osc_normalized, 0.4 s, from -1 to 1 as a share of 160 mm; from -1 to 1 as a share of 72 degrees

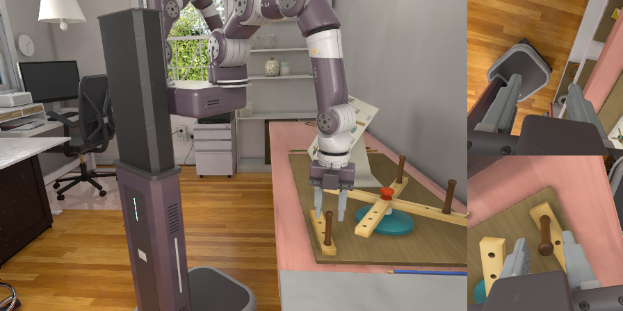R -21 -570 113, 1 1 -100, -35 94 0, 41. L 441 188 313, 0 0 -100, 64 -76 0, 56. Base. Camera -657 -856 472, 70 65 -30, 67 -74 -4

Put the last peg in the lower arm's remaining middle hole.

[0.003, 0.005, -0.082, -0.002, -0.001, 0.000, 0.14, 0.000, 0.000, 0.000, 0.000, 0.000, 0.000, -0.19, 0.000, 0.000, 0.000]
